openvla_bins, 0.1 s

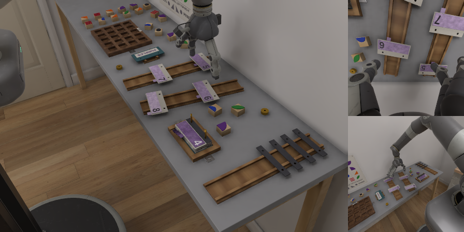R 99 -188 1147, 7 74 67, -44 -58 68, 134, tips 0 -80 176, 30 125 157, 0 77 178, -30 125 157. Camera 723, -7 -75 -66

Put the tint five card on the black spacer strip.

131 116 142 129 130 128 226 128 128 128 128 128 128 128 128 128 128 128 128
